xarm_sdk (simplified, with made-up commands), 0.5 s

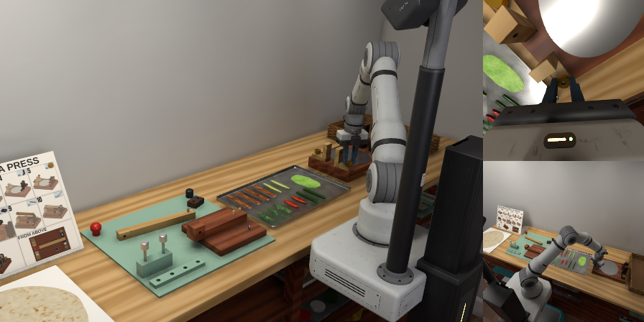R 471 -409 83, 0 0 -100, -51 -86 0, 23. Base. Camera -612 1223 890, 66 -64 -40, -69 -73 4
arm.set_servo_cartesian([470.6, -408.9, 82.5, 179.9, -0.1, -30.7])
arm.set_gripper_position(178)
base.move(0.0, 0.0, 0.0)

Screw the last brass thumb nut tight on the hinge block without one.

arm.set_servo_cartesian([470.7, -408.9, 82.3, 179.8, -0.1, -23.6])
arm.set_gripper_position(255)
base.move(-0.1, 0.0, 0.0)
